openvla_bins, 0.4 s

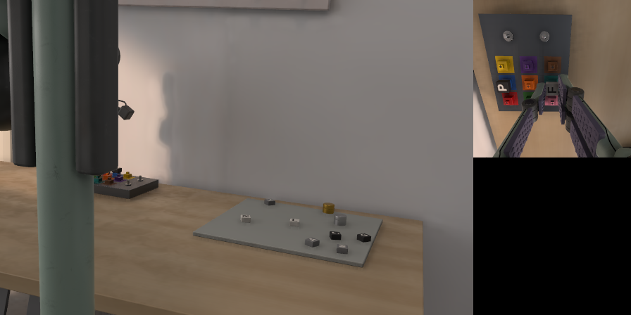R -314 17 1194, -5 98 18, -35 15 -92, 17. Base. Camera 1027, 6 -98 -18

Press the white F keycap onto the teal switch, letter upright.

127 129 129 128 128 128 1 128 128 128
